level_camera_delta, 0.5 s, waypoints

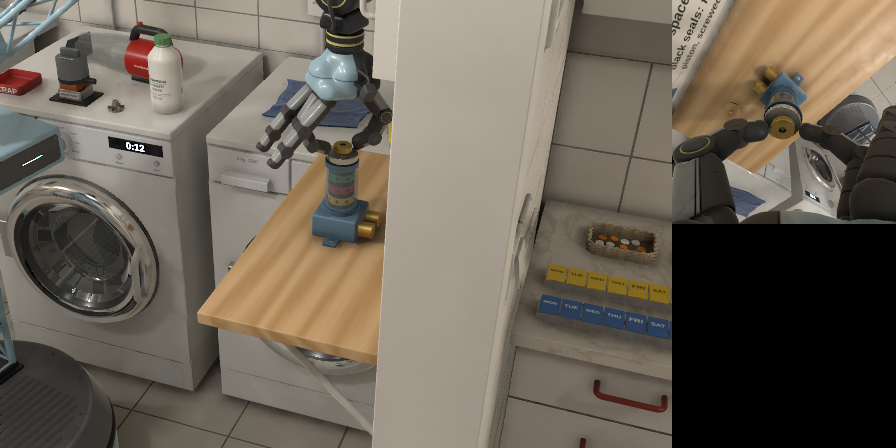R 24 672 1300, 0 100 -1, -93 0 -36, 37, tips 0 -31 157, 30 124 157, 0 29 160, -30 124 157. Base. Camera 1799, 1 53 85, 100 -2 0

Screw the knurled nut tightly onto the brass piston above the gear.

R502500500500398500499t500500500i500501499m500501500r500499501 B500500500
